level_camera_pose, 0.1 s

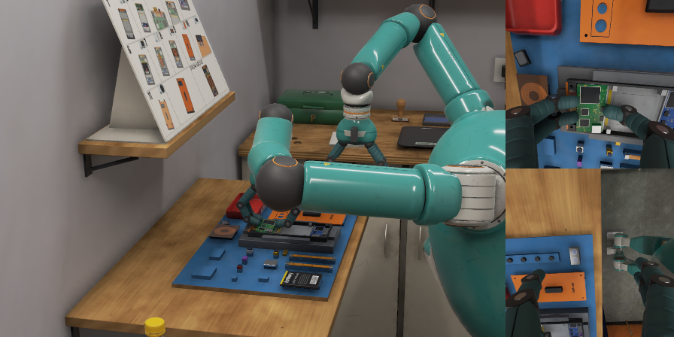R 222 616 1829, 0 100 -1, 97 0 -24, 126, tips 0 -75 146, 12 74 147, -12 74 147. L 17 666 1677, -9 100 3, 97 9 -23, 29, tips 0 25 130, 12 -21 131, -12 -21 130. Base. Camera 1602, -1 30 95, 100 2 0
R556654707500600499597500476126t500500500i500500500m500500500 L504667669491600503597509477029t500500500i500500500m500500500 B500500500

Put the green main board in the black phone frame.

L504667669491600503597509477027t500499500i500501499m500501500
